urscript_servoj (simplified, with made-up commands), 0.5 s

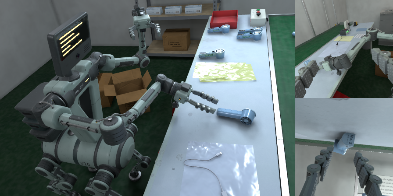R joints 93 13 -93 94 -155 84 97, 721 49 56, 92 -5 -38, 10 99 10, 46. L joints 41 54 26 124 -62 83 2, 397 223 299, 45 -88 -16, -88 -47 6, 107. Torso joints 141. Camera 819 -793 745, -34 73 -59, 94 32 -15
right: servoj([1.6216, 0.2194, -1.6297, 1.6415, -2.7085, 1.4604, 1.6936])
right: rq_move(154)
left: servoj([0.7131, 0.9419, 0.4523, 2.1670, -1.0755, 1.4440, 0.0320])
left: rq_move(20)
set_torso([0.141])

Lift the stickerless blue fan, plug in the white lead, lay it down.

right: servoj([1.6765, 0.4889, -1.6115, 1.8241, -2.6082, 1.1700, 1.4759])
right: rq_move(172)
left: servoj([0.7549, 0.9207, 0.0879, 2.1976, -1.4401, 1.2395, 0.0388])
left: rq_move(143)
